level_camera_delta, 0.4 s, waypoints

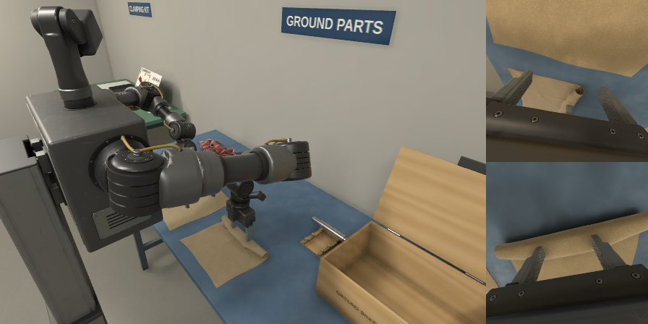R -17 761 822, 0 100 1, 61 0 -79, 79. L -183 724 970, 26 90 -34, 79 0 61, 110. Base. Camera 803, -1 49 87, 100 1 0

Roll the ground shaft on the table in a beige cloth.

R482506485499500501500 L500499499501500500500 B500500499
